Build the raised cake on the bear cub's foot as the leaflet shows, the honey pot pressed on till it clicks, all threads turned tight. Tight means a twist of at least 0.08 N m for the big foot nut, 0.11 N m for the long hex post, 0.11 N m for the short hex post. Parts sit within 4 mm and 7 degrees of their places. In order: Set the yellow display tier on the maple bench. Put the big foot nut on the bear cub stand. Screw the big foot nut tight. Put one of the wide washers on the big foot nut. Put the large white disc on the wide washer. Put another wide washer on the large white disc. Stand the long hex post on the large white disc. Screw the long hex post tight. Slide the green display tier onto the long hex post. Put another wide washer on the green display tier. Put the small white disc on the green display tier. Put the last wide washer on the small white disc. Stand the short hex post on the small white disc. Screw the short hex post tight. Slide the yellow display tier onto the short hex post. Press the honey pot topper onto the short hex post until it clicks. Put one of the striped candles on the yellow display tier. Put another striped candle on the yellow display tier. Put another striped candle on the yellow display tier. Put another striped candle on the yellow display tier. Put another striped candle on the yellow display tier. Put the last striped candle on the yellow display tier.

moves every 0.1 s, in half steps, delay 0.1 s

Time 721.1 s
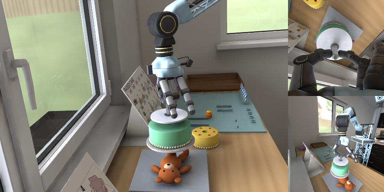C518 R511591501501600495515495401012t500479657i530615665m500514660r470615665e612482544

R498498501498594501500i500492505r500492505
R498498501500594500500i500492505r500492505
R498498501500594500500i500492505r500492505
R499498503500594500500i500492505r500492505
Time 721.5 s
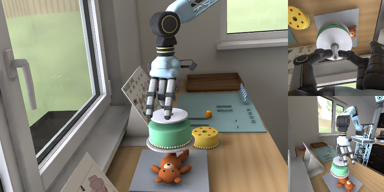C518 R511591501497600496449495414012t500479658i530606671m500514660r470605671e615478538

R501498502500594500500i500492504r500493504
R501498502500594500500
R501498502498594501500
R501498502498594501500i500496501r500498500
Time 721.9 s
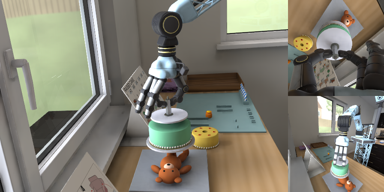C518 R511591502495600498406495466012t500479658i530598675m500514660r470599675e617475530

R501498502500594500500
R501498502500594500500r500498501
R501498502500594500500r500497501
R501498502500594500500
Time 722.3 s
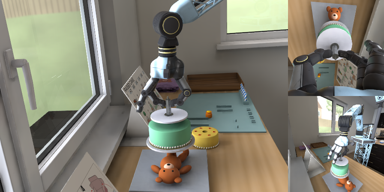C518 R511591502495600502406495533012t500479658i530594676m500514660r470597676e619475521

R503498501500594500500
R503498503500596500500
R503498503499596498500
R503498501500594500500
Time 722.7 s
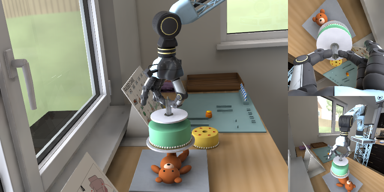C518 R511591503498600505449495586012t500479658i530594676m500514660r470594676e619477513

R503498501500594500500
R503498501500594500500
R503498501500594500500
R503498501500594500500
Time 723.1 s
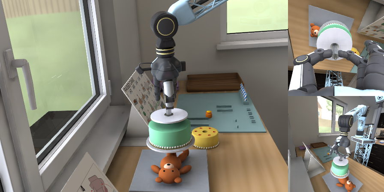C518 R511591503501600505514495599012t500479658i530594676m500514660r470594676e619480507

R503498501500594500500
R502498499498594501500
R502498499500594500500
R502498499500584500500
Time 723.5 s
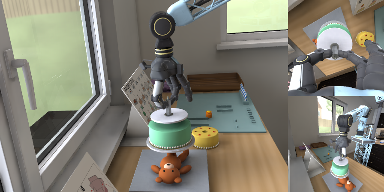C518 R512591503504600504574495568012t500479658i530594676m500514660r470594676e619483502

R502498499500566500500
R503498501498542501500
R501498502500518500500
R501498502500504500500
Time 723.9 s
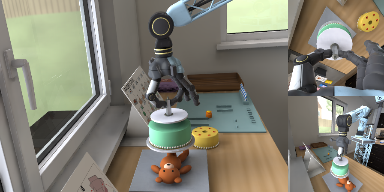C518 R512591503504600502592495539012t500479658i530594676m500514660r470594676e619484500

hold
Rt500505498m500492496
Rt500503499m500496498
R501498502500496500500t500501500m500499500
R500498500500494500500t500499500m500500499
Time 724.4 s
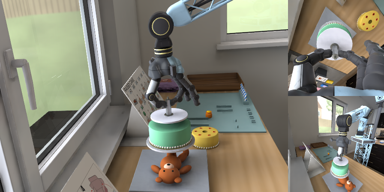C518 R512591503505600502591495540013t500478658i530594676m500515660r470594676e619484500

R500498500500492500500m500500499
R501500502500484500500t500499499m500501499
R501500502500466500500t500499499
R501500502500444500500t500495500i500502499m500505500r500502499
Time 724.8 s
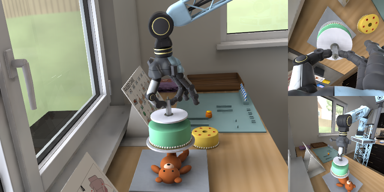C518 R512591503504600503585495552016t500477658i530594676m500516660r470594676e619484501

R501498502500424500500t500493500i500516492m500508500r500515492
R498498501500410500500t500495500i500520489r500520489
R498498501500406500500t500499500m500504500
R498498501501406502500t500502500i500516489r500514490
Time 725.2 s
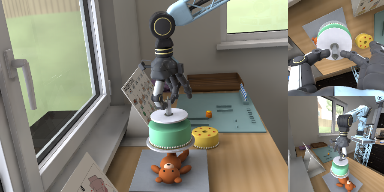C518 R511591503502600505540495591029t500472658i530612667m500523660r470611667e619481505

R500500500501406502500i500511492r500512491
R500498500500406500500t500502500i500509493r500510492
R498498501500408500500
R498498501500408500500
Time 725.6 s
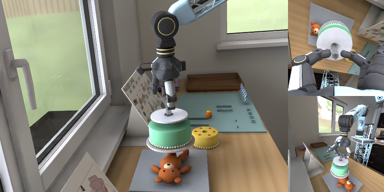C518 R511591503499600505474495596027t500474658i530623658m500523660r470623658e619478511

R500500500500408500500i500501499
R500500500500408500500i500501499
R499500498500408500500
R499498498501408502500
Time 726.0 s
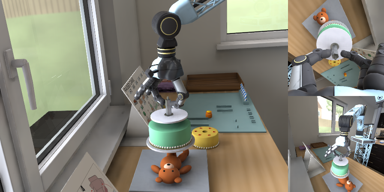C518 R511591502496600503419495559026t500474658i530624657m500523660r470624657e619476518

R500498500501408502500
R500500500500408500500
R500500500500408500500
R500500500500408500500
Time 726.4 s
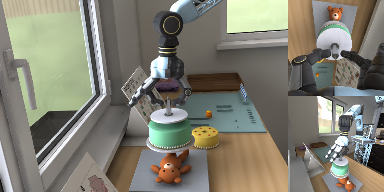C518 R511591502494600500400495496026t500474658i530625657m500523660r470624657e618475526

R502500499500406500500
R502500499500406500500
R500500500500408500500
R501498497500408500500
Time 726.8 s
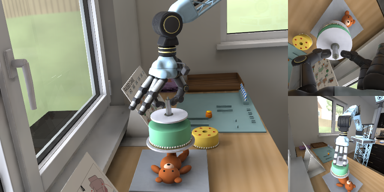C518 R511591502496600497425495434026t500474658i530625657m500523660r470624657e616476535

R502498499500408500500
R502500499500408500500
R503502501500408500500
R502502499502408499500
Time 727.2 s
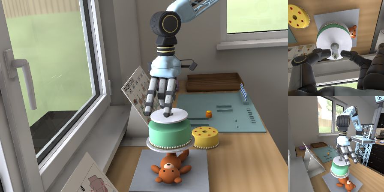C518 R511591501499600495483495402026t500474658i530625657m500523660r470624657e614480542

R501500502502408499500
R503500501500408500500
R503500501500408500500
R503498501500408500500
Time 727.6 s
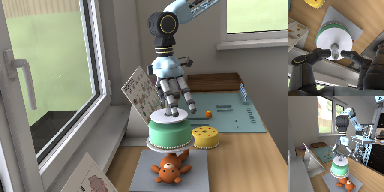C518 R512591501502600495548495412026t500474658i530625657m500523660r470624657e611484547

R502500499502408499500
R501502502500420500500
R501500502500440500500
R501500502500464500500
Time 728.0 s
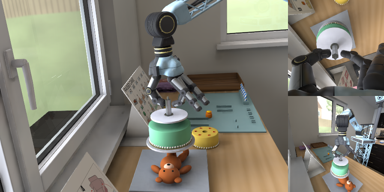C518 R512591502504600497588495452026t500474658i530625657m500523660r470624657e609488551

R501500497500484500500
R502500499
hold
hold
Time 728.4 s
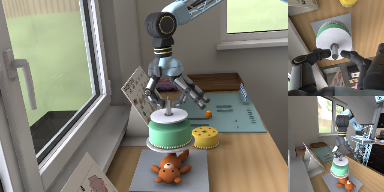C518 R512591502505600498591495459026t500474658i530625657m500523660r470624657e609488551

R500500500500502500500t500504500m500496500
R500500500500504500500t500505500m500495500
R500498500500506500500m500495500
R500498500500506500500t500504500m500495500
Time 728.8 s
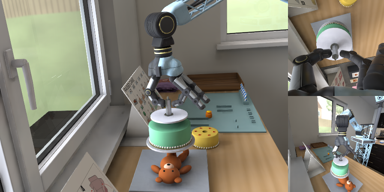C518 R512591502505600498590495457019t500477658i530625657m500519660r470624657e609488551

R500498500500506500500t500498500m500495500
R502500499500506500500m500495500
R502500499500506500500m500495500
R500500500500506500500t500504498i500499501m500495497r500499501
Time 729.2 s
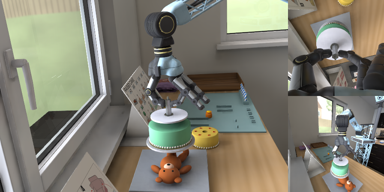C518 R512591501505600497588495453016t500476658i530625657m500514660r470624657e609488550

R498500501500518500500t500511495i500494505m500488492r500494505
R498500501500536500500t500515493i500493506m500481487r500493506
R500498500500560500500t500514493i500493506m500480487r500492506
R500496500500578500500t500514493i500492506m500478487r500492506
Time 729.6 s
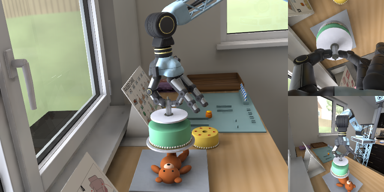C518 R512591501504600496573495432011t500480657i530618662m500514659r470618662e610487549

R500496500500588500500t500514493i500492506r500492506
R500496500500590500500i500492506r500492505
R500498500500592500500i500492505r500492505
R500498500498592501500i500492505r500492505
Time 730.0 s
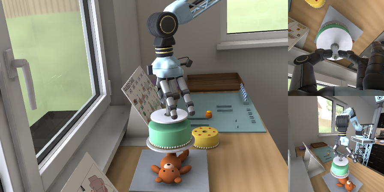C518 R511591501501600495517495402011t500480657i530609669m500514659r470608669e612482544

R500496500498592501500i500495503r500492505
R500498500500592500500i500494503r500492505
R498498501500592500500m500478486r500492504
R498498501500592500500
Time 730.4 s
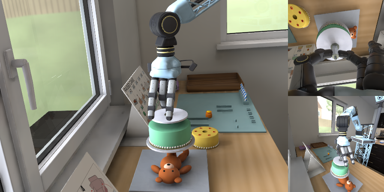C518 R511591501497600496453495412011t500480657i530601673m500514660r470599675e615478538

R501498502498590501500i500496502
R501498502500590500500i500496502r500498501
R501496502500592500500
R501496502500592500500
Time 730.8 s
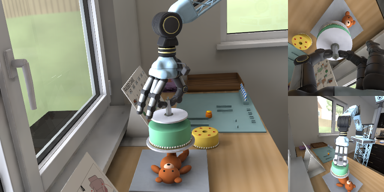C518 R511591502495600498408495460011t500480657i530597675m500514660r470595676e617476530

R501498502498592501500i500498501r500499500
R501498502500592500500
R501498502500592500500
R501498502500590500500
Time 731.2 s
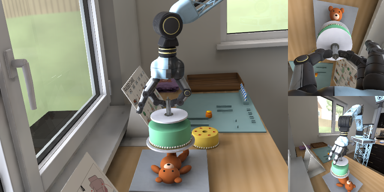C518 R511591502495600501403495525011t500480657i530596676m500514660r470594676e618475522

R501498502500590500500
R501498502500592500500
R501498502500594500500
R501498502500596500500
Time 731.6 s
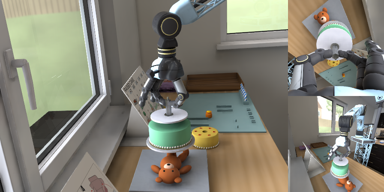C518 R511591503497600504440495580011t500480657i530596676m500514660r470594676e619477514

R503498501500596500500
R503498501500596500500
R503498501500596500500
R503498501500596500500
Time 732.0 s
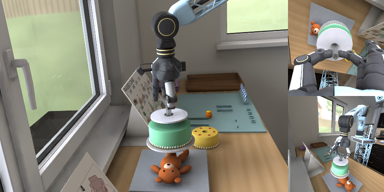C518 R511591503500600505505495600011t500480658i530596676m500514660r470594676e619480507

R503498501498594501500
R503496501498594501500
R503496501499596498500
R503498501499596498500
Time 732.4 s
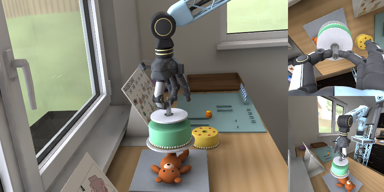C518 R512591503504600504568495573011t500480658i530596676m500514660r470594676e619483502

R502498499500594500500
R503496501500576500500
R501496502500556500500
R501496502500530500500
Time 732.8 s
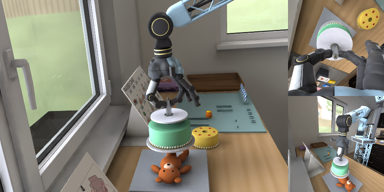C518 R512591502505600502596495527011t500480658i530596676m500514660r470594676e618485499

R501496502500512500500
hold
hold
R501498502500498500500t500511494i500499500m500482489
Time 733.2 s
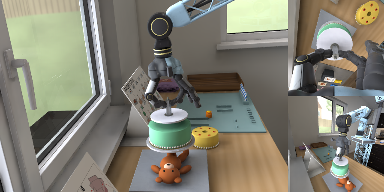C518 R512591502505600501597495522011t500480658i530596676m500514660r470594676e618485499

R501498502500496500500t500504498m500492497
R501498502500494500500t500499500i500501500m500499500
R501498502498490501500i500501500m500501500
R501500502498474501500
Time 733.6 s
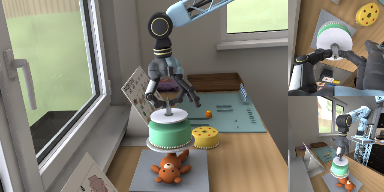C518 R512591502505600502596495527014t500478658i530596676m500515661r470594676e618485499

R501500502500454500500t500499499m500500499
R501500502500432500500t500498499m500502499
R500500500500414500500t500494499i500508496m500508499r500509496
R499498503501406502500t500493500i500516491m500510500r500519490
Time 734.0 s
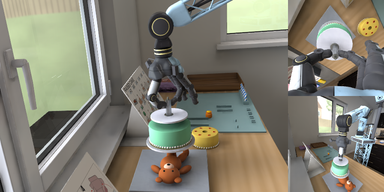C518 R512591503504600503574495567019t500476658i530597676m500518660r470596676e618483502

R498498501501406502500t500493501i500517490m500507500r500520489
R498498501501406502500t500499500i500514490m500502500r500516489
R501500502500406500500t500502500i500512491r500512491
R500500500500408500500t500504500i500511491m500499500r500509492
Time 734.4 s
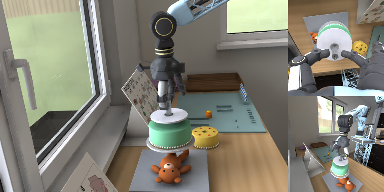C518 R511591503501600505515495599030t500472658i530616664m500524660r470617663e619480507

R500498500500408500500r500507494
R497498499501408502500i500505496
R498498501500408500500r500505496
R500500500500412500500
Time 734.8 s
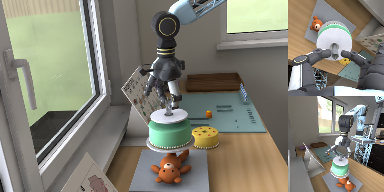C518 R511591503497600505450495587026t500474658i530625657m500524660r470621660e619477513

R500500500500430500500
R500498500500452500500r500501499
R499498498500476500500
R501500502500492500500
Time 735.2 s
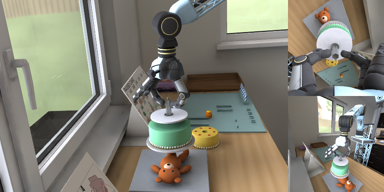C518 R511591502496600504421495562026t500474658i530625657m500524660r470625657e619476517

hold
hold
R501500502498504501500t500502500m500498500
R503500503t500505500m500495500
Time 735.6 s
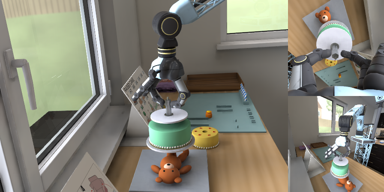C518 R511591503496600503422495562026t500475658i530625657m500523660r470625657e619476518

R503500503500506500500
R503500501500506500500t500504500m500495500
R500500500500506500500t500499500m500495500
R499498503500506500500m500495500
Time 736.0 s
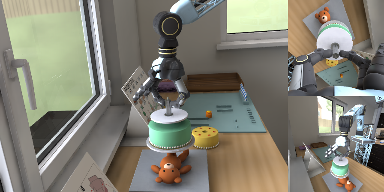C518 R511591503496600503424495565016t500478658i530625657m500518660r470625657e619476518

R501498502500506500500m500495500
R501500502500510500500m500495500
R503500501500532500500t500503498m500496498r500499501
R502500499500556500500t500509496i500497503m500489493r500495504
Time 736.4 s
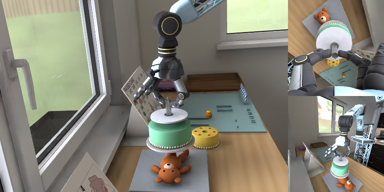C518 R511591503496600504432495573015t500476658i530625657m500514660r470625657e619476516

R502500499500568500500t500515493i500493506m500481488r500493506
R499500498500564500500t500515492i500492507m500479486r500493506
R497498499500542500500t500516492i500492506m500478486r500492506
Ri500492506r500492506
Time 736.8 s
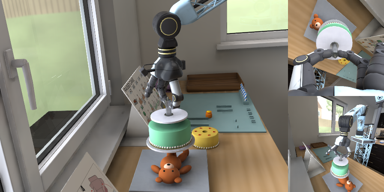C518 R512591503498600505468495595012t500478658i530617664m500514660r470617663e619477512

Ri500492506r500492506
Ri500492505r500492505
Ri500493505r500492505
Ri500496502r500493504
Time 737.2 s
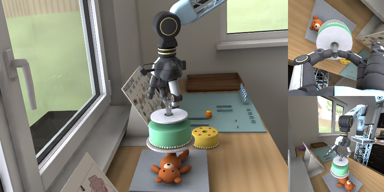C518 R512591503498600505468495595012t500478658i530607670m500514660r470607670e619477512

Rt500512494i500497501m500483490
Rt500504498i500500499m500494497r500501500
Rt500499500i500503498m500500501r500504498
Rm500501500
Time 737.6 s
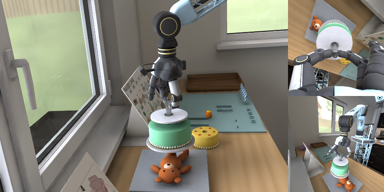C518 R512591503498600505469495595013t500478658i530606671m500514660r470606671e619477512

Rt500499500m500501500
Rt500499500m500501500
Rt500497499m500503499
Rt500493500i500505497m500508499r500506496
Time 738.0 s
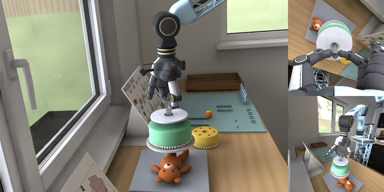C518 R511591503498600505469495595018t500476658i530608670m500517660r470608670e619478511

Ri500510493m500509499r500510492
R501500502t500497500i500512491m500506500r500510492
Rt500501500i500510492r500510492
Rt500503500i500507494m500500501r500509493
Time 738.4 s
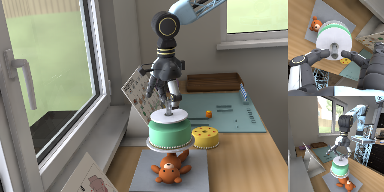C518 R511591503498600505469495595030t500471658i530620661m500524660r470618662e619478511

Rt500503500i500505496
Rm500499500
Rr500501499
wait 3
R500480500r500502498
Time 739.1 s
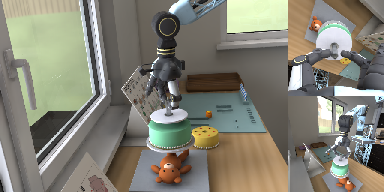C518 R511591503498600505469495595027t500474658i530625657m500524660r470623658e619478511

R503458501
R507436508
R517434517
R537472539499498498500
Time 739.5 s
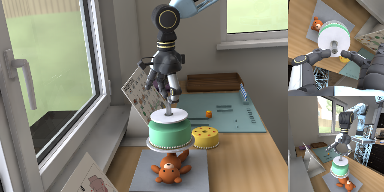C518 R512582504498600505469495595027t500474658i530625657m500524660r470623659e623472513

R558518561497496499500
R566552571497496499500
R565564569497496499500
R563572563499496498500
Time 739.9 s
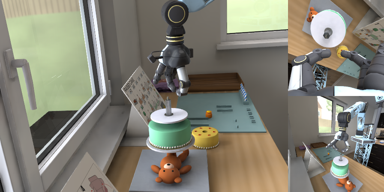C518 R523586516498600503466496594027t500474658i530625657m500524660r470623659e628464519

R561574562499496498500
R561574562497496499500
R558578561
R558580561497498499500
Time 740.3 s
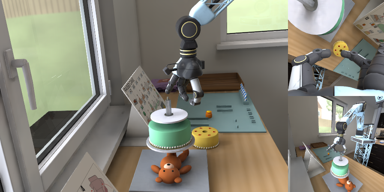C518 R536602529499600502464498593027t500474658i530625657m500524660r470623659e629462526

R557580559499496498500
R555580558500496500500
R551578553500496500500
R535568536
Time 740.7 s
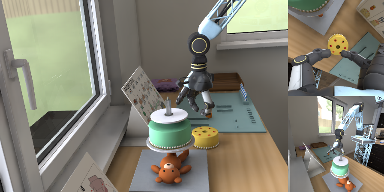C518 R547619541499600501461499592027t500474658i530625657m500524660r470623659e626465533

R516552519
R507530506
hold
R500500500498500501500
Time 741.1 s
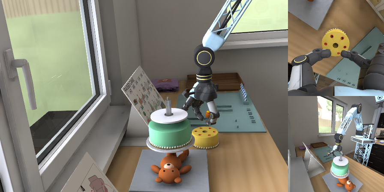C518 R551628545500600501460499592027t500474658i530625657m500524660r470623659e623468535

hold
hold
hold
hold
